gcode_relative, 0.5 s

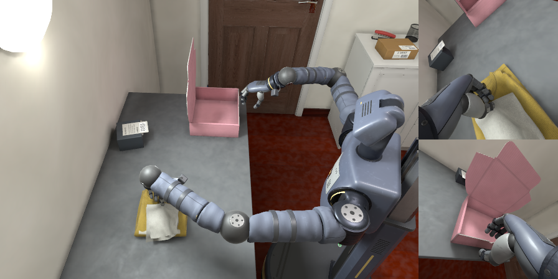R 524 -287 965, 17 0 -99, 98 1 17, 39, tips 15 20 124, 21 74 125, 4 74 125, -13 75 122, -28 76 109. L 682 265 851, -10 22 -97, -39 89 24, 3, tips 15 -38 124, 21 -56 126, 4 -56 125, -12 -56 121, -28 -57 110. Base. Camera 255 853 1879, 27 -66 -70, -92 -39 1

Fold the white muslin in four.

T1 G91 G1 X0.0 Y0.0 Z0.0 A0.0 B0.0 C0.0 S39.2
T2 G91 G1 X0.7 Y-0.6 Z18.1 A-2.3 B-0.9 C0.0 S22.9
T2 M100 (thumb) 0.0 3.8 -0.3
T2 M100 (index) 0.0 -2.2 0.7
T2 M100 (middle) 0.1 -2.2 0.1
T2 M100 (ring) -0.8 -7.6 0.8
T2 M100 (little) 0.2 -5.4 -0.2
